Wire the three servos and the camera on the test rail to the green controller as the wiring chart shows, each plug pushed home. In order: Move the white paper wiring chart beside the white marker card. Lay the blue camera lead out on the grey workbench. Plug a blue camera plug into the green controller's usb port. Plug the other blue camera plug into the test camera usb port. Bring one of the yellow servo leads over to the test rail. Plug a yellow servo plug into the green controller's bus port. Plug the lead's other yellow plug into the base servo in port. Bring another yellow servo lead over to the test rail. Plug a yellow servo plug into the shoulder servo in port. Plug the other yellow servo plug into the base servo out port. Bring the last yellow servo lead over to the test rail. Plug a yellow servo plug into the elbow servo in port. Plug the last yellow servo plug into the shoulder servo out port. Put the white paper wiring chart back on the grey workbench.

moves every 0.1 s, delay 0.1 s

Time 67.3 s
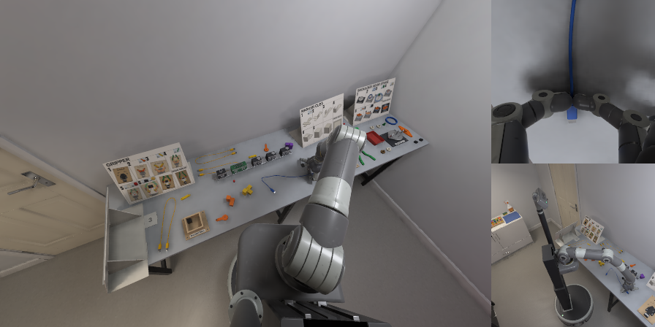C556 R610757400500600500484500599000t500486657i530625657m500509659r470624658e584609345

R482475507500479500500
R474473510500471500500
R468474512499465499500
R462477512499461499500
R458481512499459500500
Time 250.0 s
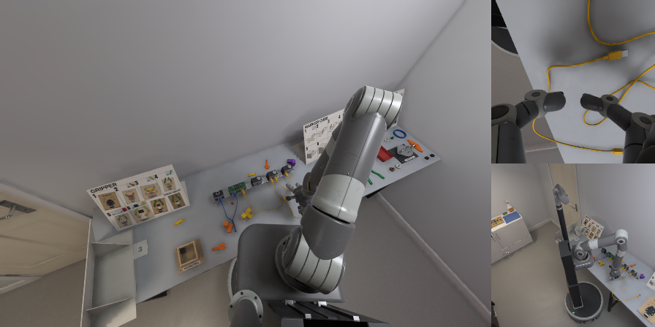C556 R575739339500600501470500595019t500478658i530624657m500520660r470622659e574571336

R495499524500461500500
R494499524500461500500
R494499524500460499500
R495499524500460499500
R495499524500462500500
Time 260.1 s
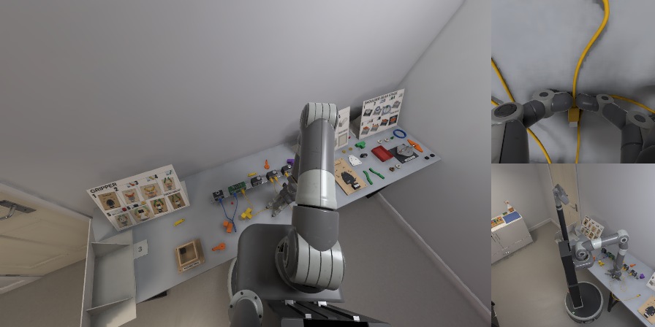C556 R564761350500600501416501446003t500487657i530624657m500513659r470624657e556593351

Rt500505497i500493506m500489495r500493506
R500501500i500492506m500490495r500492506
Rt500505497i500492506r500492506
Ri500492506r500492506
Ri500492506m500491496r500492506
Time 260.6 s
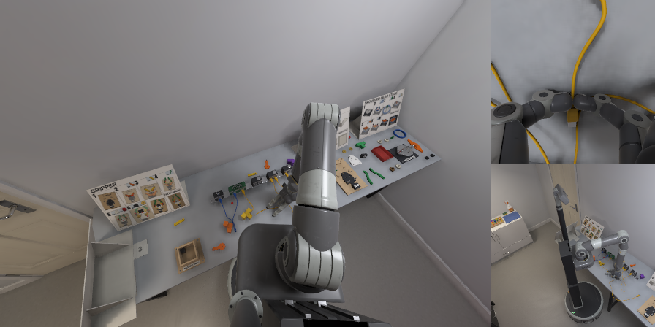C556 R563761350499600500416499446000t500487656i530619662m500510658r470618662e558593351

hold
Rt500506498i500492506r500492506
Ri500507494r500507494
Rt500506497i500507494m500491495r500507495
Rr500507494
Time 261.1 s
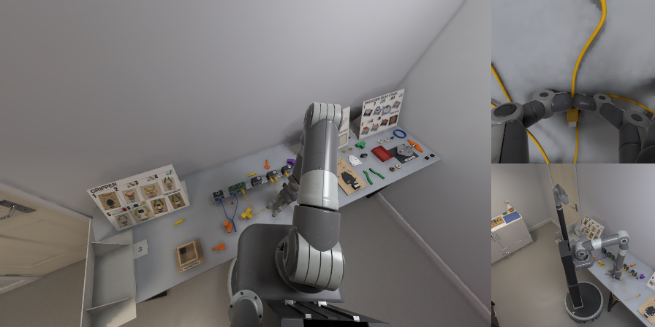C556 R564761350499600500416499446000t500488657i530623658m500510659r470623658e559593351

Ri500506494r500506494
Ri500503497r500503497
R500501500500500500500i500502499r500502498
hold
hold
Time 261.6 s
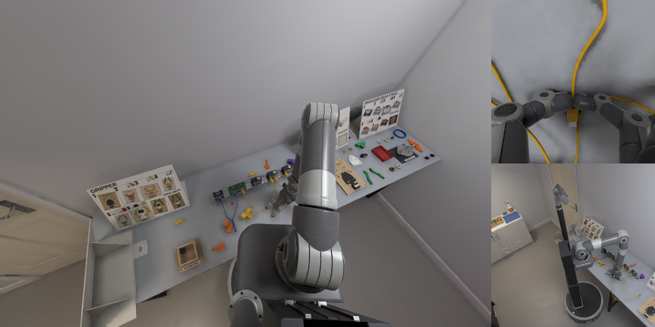C556 R564761350499600500416500446000t500488657i530627655m500510659r470627655e557593351

hold
hold
R501499500
R500497500
R500491500
R499484500
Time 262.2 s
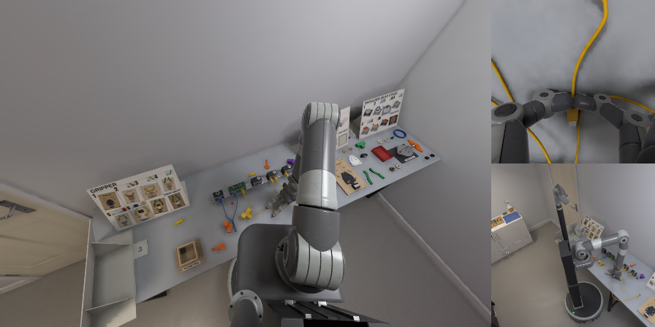C556 R564760350500600500416500446000t500488657i530626655m500510659r470626655e557591350

R496479500
R491477501500501501500
R484477502499502502500
R476480504499503503500
R468487505500504503500
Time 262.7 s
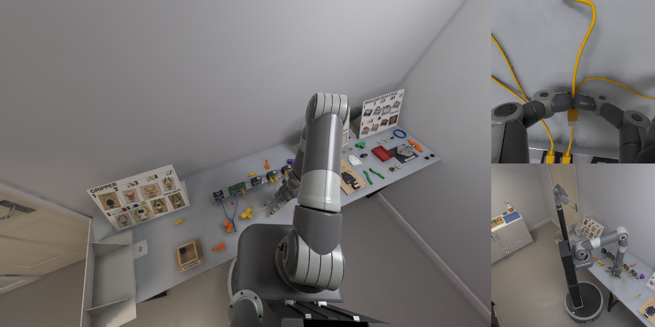C556 R558748350498600500415498448000t500488657i530626655m500510659r470626655e557579346

R460493506500504504500
R455497506500504505500
R455500507500504505500
R458503507500504504500
R462506506500504504500
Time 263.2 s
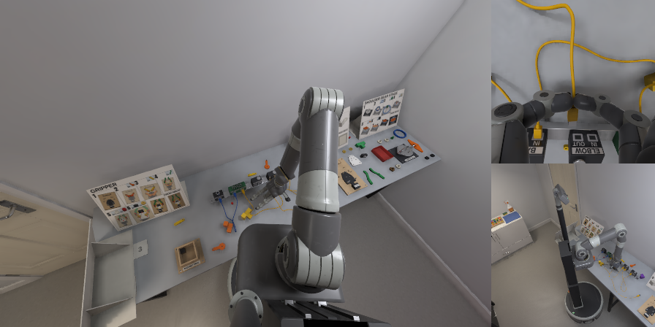C556 R535746354490600501411492455000t500488657i530626655m500510659r470626655e548579347

R470508506500503503500
R478509507500502502500
R486510506500501502500
R492510505
R497507504
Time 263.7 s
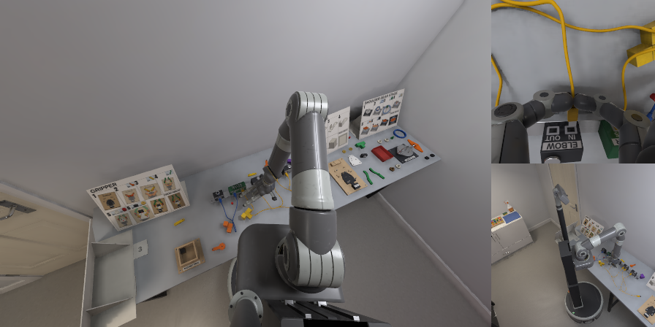C556 R522751357486599501410488459000t500488657i530626655m500510659r470626655e543584350

R498503503
R499501501
hold
hold
R500498504497499500500
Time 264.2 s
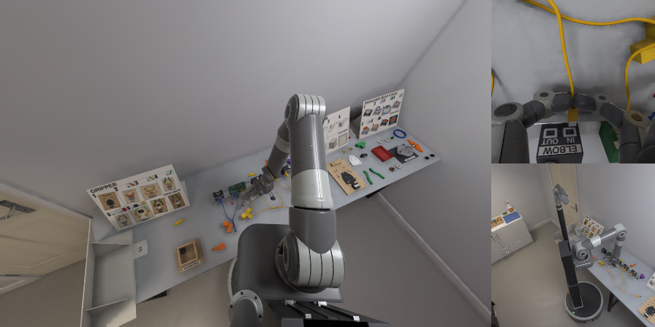C556 R522752358486599501410488458000t500488657i530626655m500510659r470626655e543586350

R500496508494499500500
R501496509495499500500
R500497507
R497499505
R497502504
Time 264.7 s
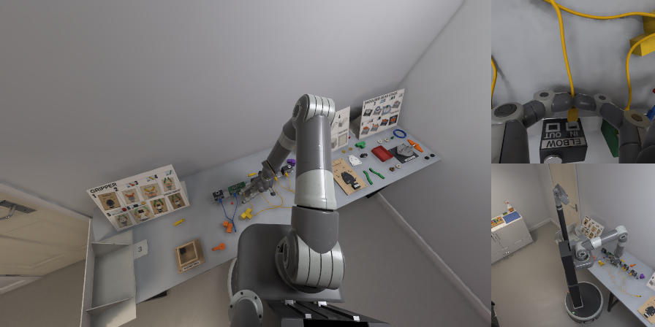C556 R521750362486599495410485458000t500488657i530626655m500510659r470626655e549586350

R498504503
R498504503
R498503502
R498502502
R499501503
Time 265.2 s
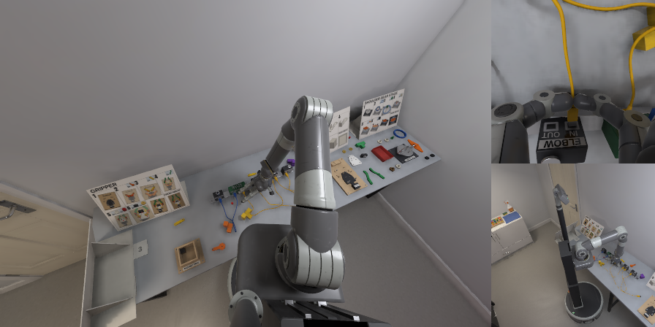C556 R520752363486599495410485458000t500488657i530626655m500510659r470626655e549588351

R499499503
R499498502
R498498502
R498499501
hold
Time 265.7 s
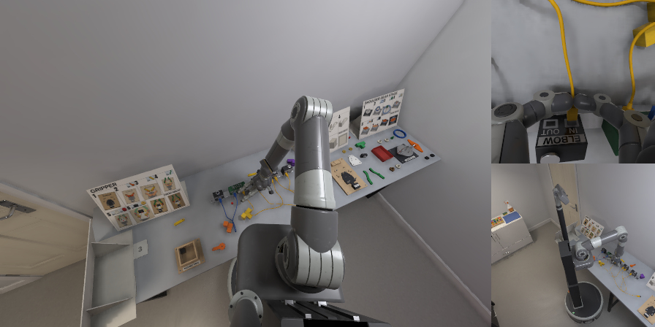C556 R519752364486599495410485458000t500488657i530626655m500510659r470626655e548588351

hold
R498500502
R496500504
R495500507
R495500508
R495499510
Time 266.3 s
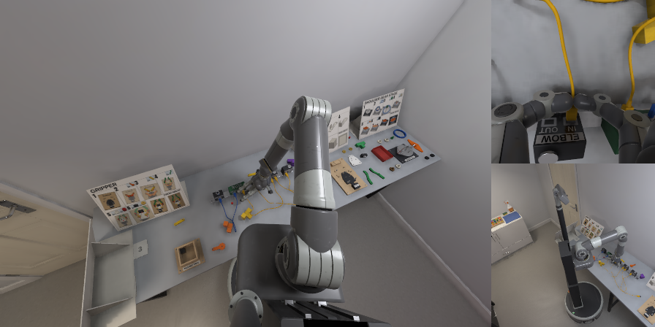C556 R518752365486599494410485458000t500488657i530626655m500510659r470626655e548589351

R495499511i500502498r500499501
hold
Rt500505497
R498499504r500498502
R500499500
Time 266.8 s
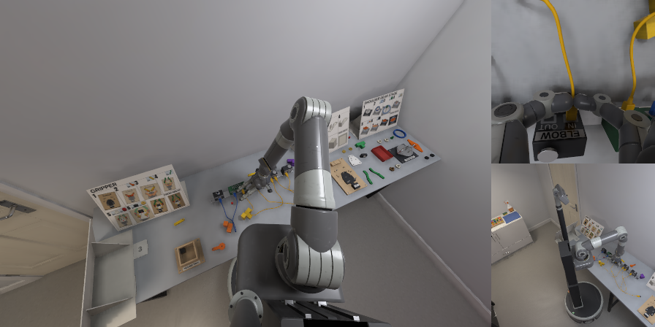C556 R518752366486599494411485458000t500488657i530628654m500510659r470626655e548589351

R501500498r500498502
R502500497
R502499497
Rr500501499
hold
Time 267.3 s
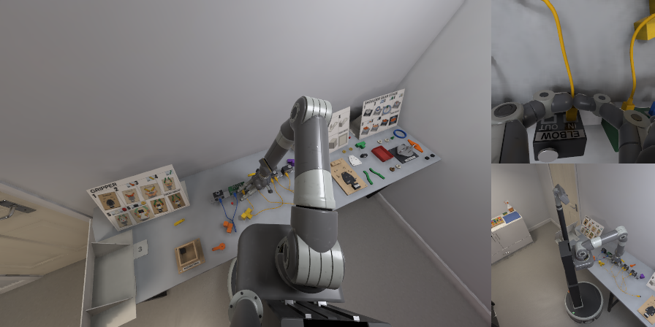C556 R518752366486599495411485458000t500488657i530628654m500510659r470624657e548588351

hold
R501500499t500490501i500496503m500511502r500500501
Rt500488501m500513502
Rt500486502m500515502r500499501
R500500500t500494501m500506501
Rt500499500m500499500r500501499
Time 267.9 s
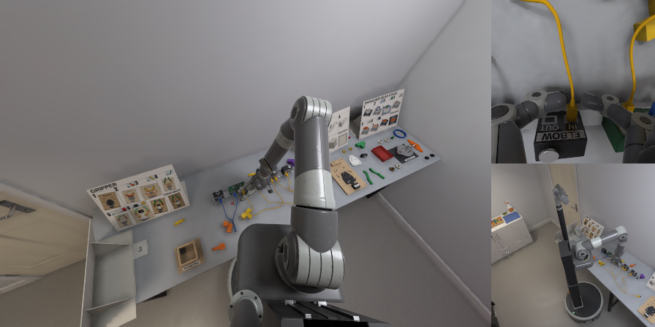C556 R518752366486599495410485458024t500476658i530624657m500523661r470622659e548588351

Rt500502499r500503497
R500499500
R501495499r500503497
R503490498
R504484497
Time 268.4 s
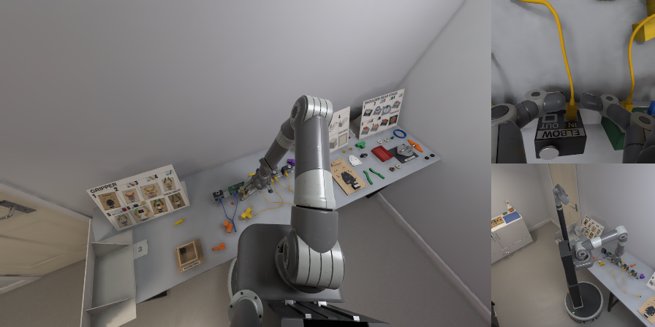C556 R519750365486599495410485458019t500478657i530624657m500520660r470623659e549586350

R505480496
R506477496
R506477496
R505480496
R503485497e502487493
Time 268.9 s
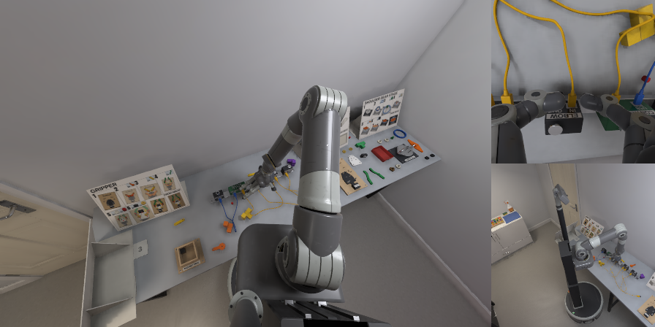C556 R522738363486599495411485458019t500478658i530624657m500520660r470622659e553575345

R502492498
hold
R500500500
hold
R501500500
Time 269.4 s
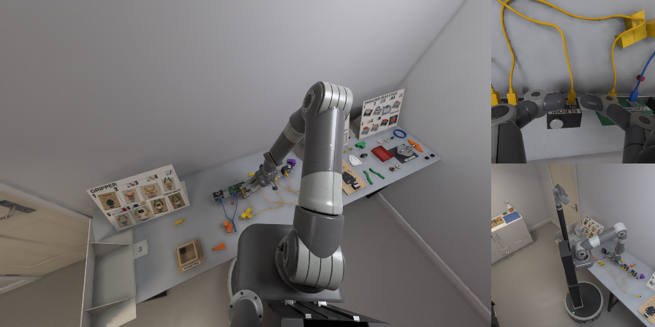C556 R522736363486599495410485458019t500478658i530624657m500520660r470622659e553573344

R504500500
R510500501500501500500
R521500503501502499500
R531501505501502499500
R542501507500503499500
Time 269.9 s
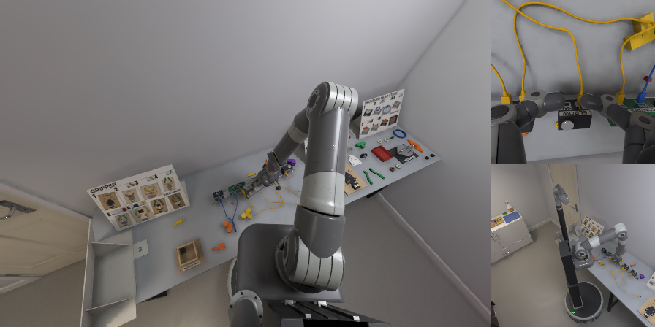C556 R533736365487599496409487460019t500478658i530624657m500520660r470622659e559573343

R552501508500504498500
R557501508501504498500
R558501508501505498500
R559501509501505497500
R559501510501505497500
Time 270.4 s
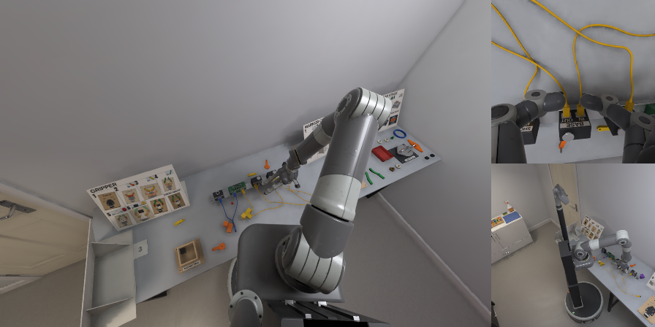C556 R565737370491600498406491468019t500478658i530624657m500520660r470622659e578575337

R559501510500505497500
R559501509500504497500
R560501509501504497500e525509488
R559501509501505498500e524510488
R558501509500505498500e523511488
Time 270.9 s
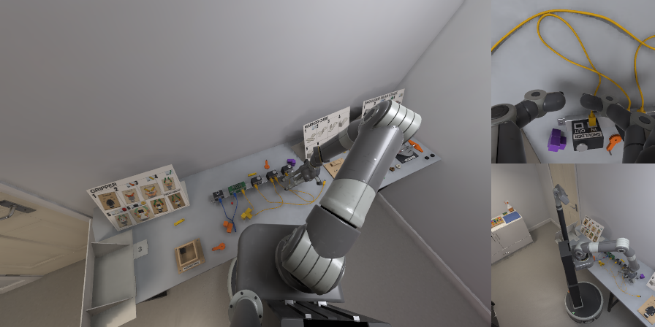C556 R598737375495600499403495477019t500478658i530624657m500520660r470622659e595580330

R559501509501505497500e522513489
R557501508501505497500
R555501508500504497500
R546501507500503497500
R537501506501503498500
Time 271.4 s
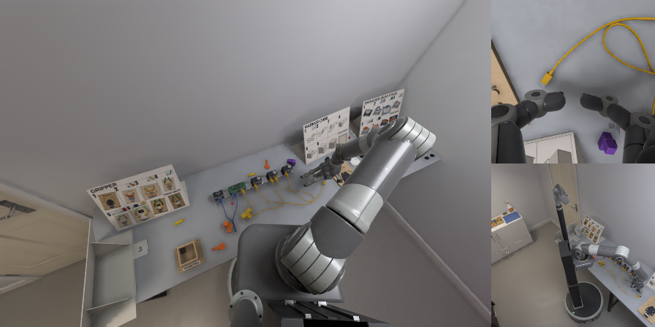C556 R624738379498600500401498483019t500478658i530624657m500520660r470622659e605589324

R525500504
R514500502500501499500
R506500501
hold
hold
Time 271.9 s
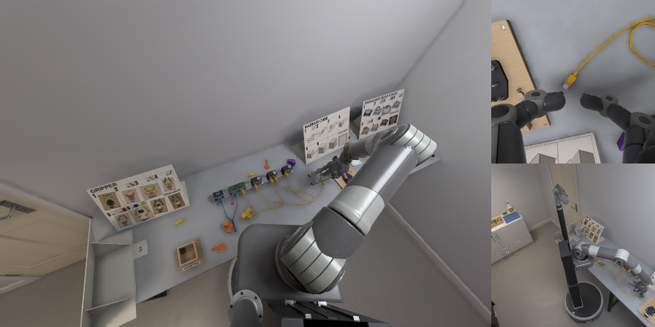C556 R632738380500600500401500485019t500478658i530624657m500520660r470622659e608592323

hold
R500503500500505500500
R499509499500511500500
R498517498500520500500
R497523498500528499500
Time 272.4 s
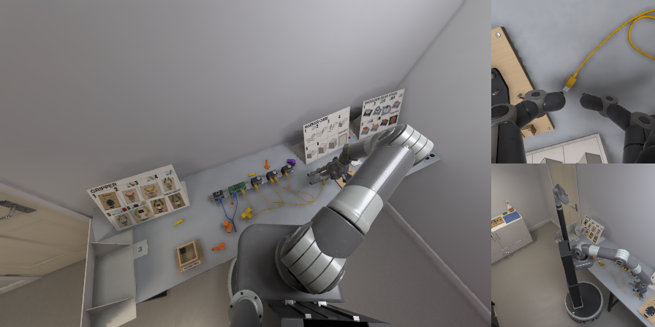C556 R632742380500600500400500503019t500478658i530624657m500520660r470622659e607595325

R497525498500529499500
R498525498501526499500
R499524497501518500500
R499522498500510500500
R500519500
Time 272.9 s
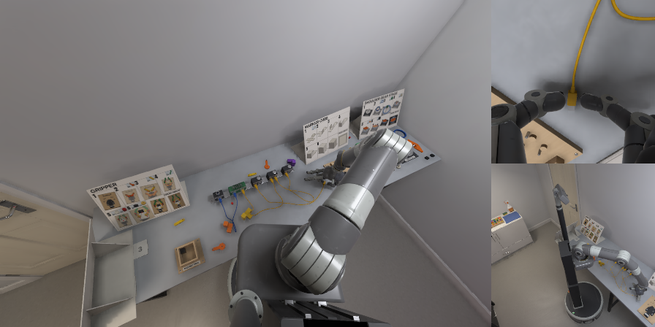C556 R631756379500600500410500543019t500478658i530624657m500520660r470622659e604604330

R499516500
R500511499
R501507500
hold
hold
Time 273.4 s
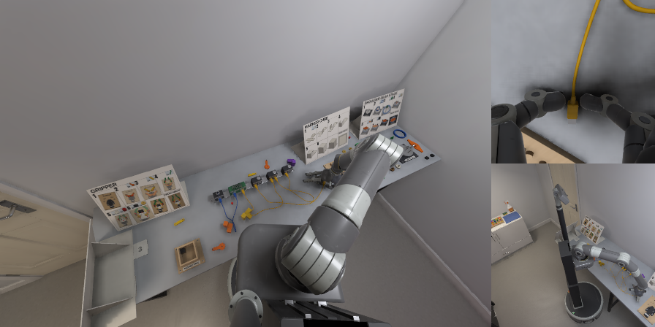C556 R631761379500600500410500543018t500478657i530624657m500519660r470622659e604609331

R499501499
hold
Rt500501501
Rm500501501
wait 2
Rt500504500m500496500r500502498
Rt500505500m500495500
hold
Rt500504500m500495500
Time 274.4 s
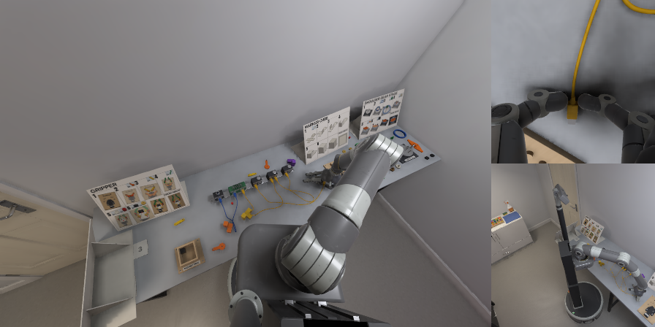C556 R631761379501600500410500543009t500483658i530624657m500515660r470622660e604609331

Rt500503500m500495500
Rt500503500
Rt500504500m500495500
Rt500504500m500495500
Rt500500499m500499500
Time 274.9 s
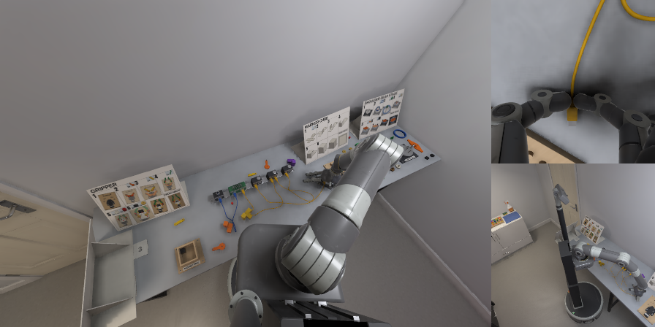C556 R631761379501600500410500543001t500486658i530624657m500510660r470622660e604609331

Rt500503498i500499502m500494497r500501499
Ri500497503r500499501
Ri500495505r500497502
Ri500493506r500497502
R500501499i500492506r500497503
Ri500494504r500494505
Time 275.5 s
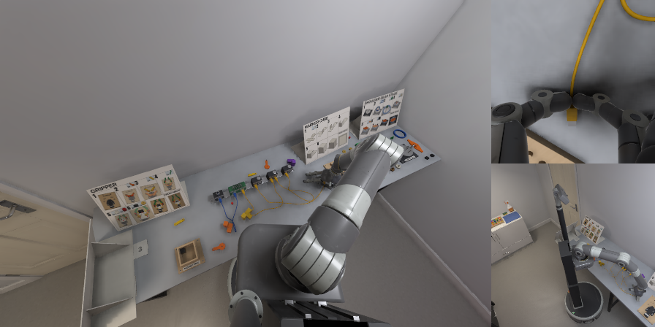C556 R631761379500600500410500543000t500486658i530621660m500509660r470620661e605609331

hold
R500500499i500493505r500496503
R501498499i500495504r500498502
R501492499
R500485499i500496503r500497502
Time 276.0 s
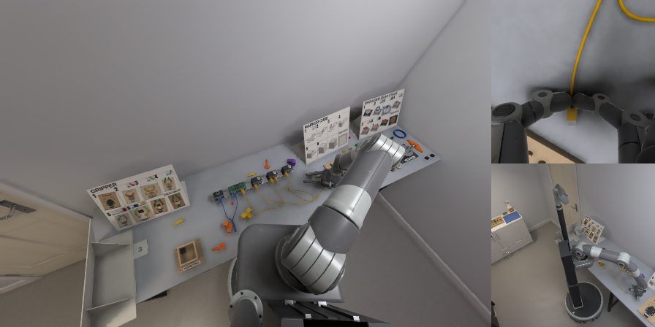C556 R631760379500600500410500543000t500486658i530616664m500509660r470617663e605608330

R497478500500498500500i500497502r500499500
R494474500501495500500
R488473501501490500500r500497502
R480476501501487501500
R470482502501483502500
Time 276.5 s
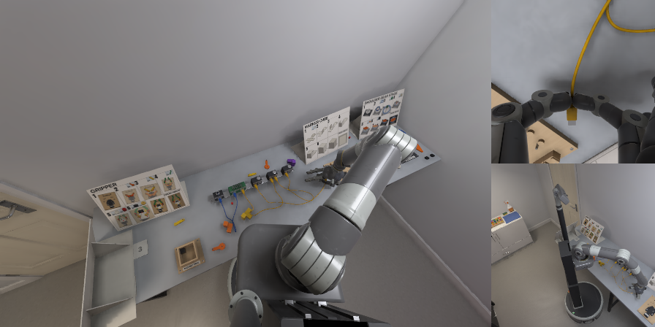C556 R627747379500600502406499533000t500486658i530612666m500509660r470615665e603594328

R463488503501479502500
R456494504501478502500
R453499503502477502500
R452501503502477503500
R453502503501478503500
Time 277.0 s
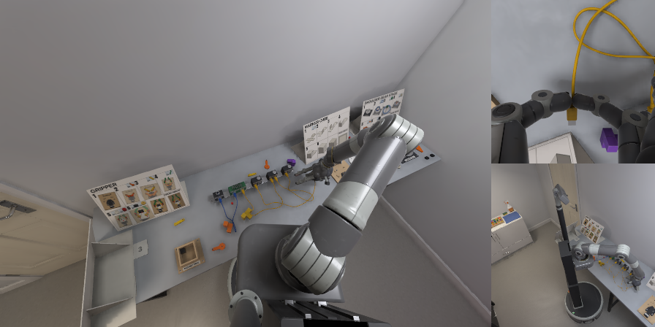C556 R604743380495600504400496493000t500486658i530612666m500509660r470612667e599588330

R458506504501480503500
R464510504500483503500
R473512505500488502500
R481513505501492501500
R488513505501495501500
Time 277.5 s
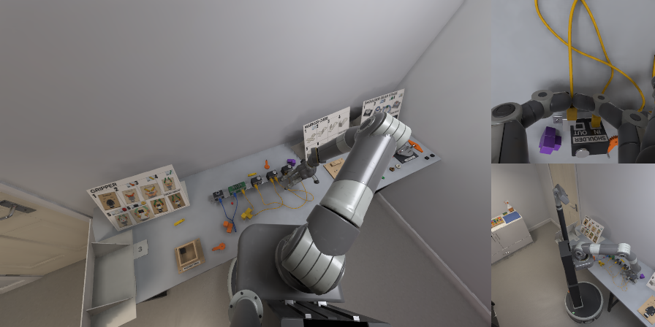C556 R585748382490599503408492462000t500486658i530612666m500509660r470612667e595592335

R493511505
R497508503
R500504503500500500500
hold
hold
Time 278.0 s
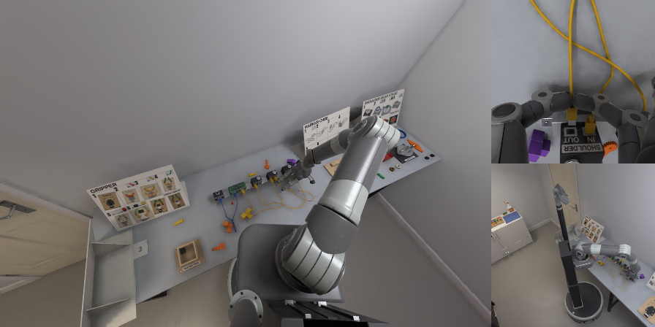C556 R582752385489599503409491458000t500486658i530612666m500509660r470613666e595596336

hold
R498499504497501499500
R497497508495501498500
R496497510496501498500
R497497508
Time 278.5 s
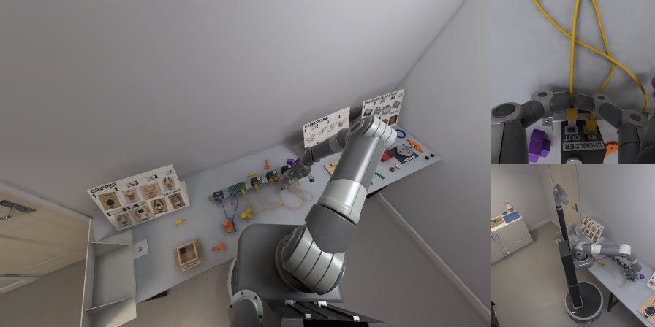C556 R581751386490600498409491459000t500486658i530612666m500509660r470613666e591597338

R498499505
R498503504
R498504504
R498504504
R498504503
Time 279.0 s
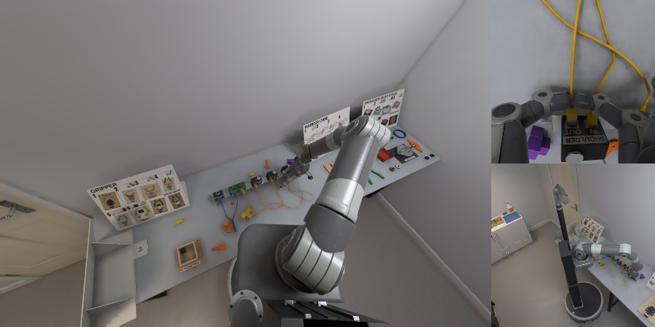C556 R580752389490600498409490460000t500486658i530612666m500509660r470614665e591599339

R498504503
R498503504
R498502503
R497501503500500498500
R496500504500498498500
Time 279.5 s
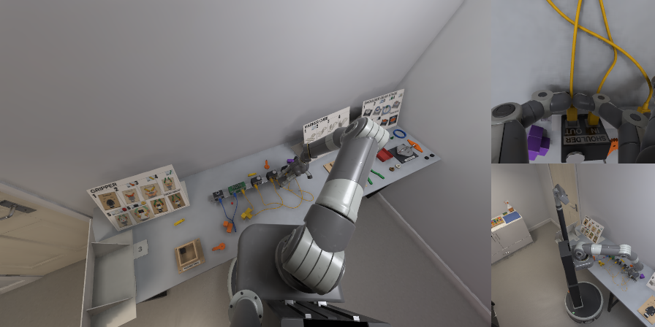C556 R579752390489599497409489459000t500486658i530612666m500509660r470616664e591600340

hold
hold
hold
R496501503500499500500
R494501505499498501500
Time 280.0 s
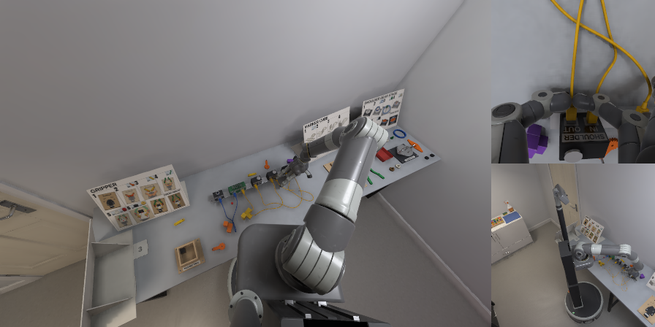C556 R579752391489599497410489457000t500486658i530612666m500509660r470615665e591600340

R494501507
R493501509
R493500510t500504498i500498501r500497502
R493501510i500497502m500494497r500495503
R494501509t500505498i500495503m500493496r500494504
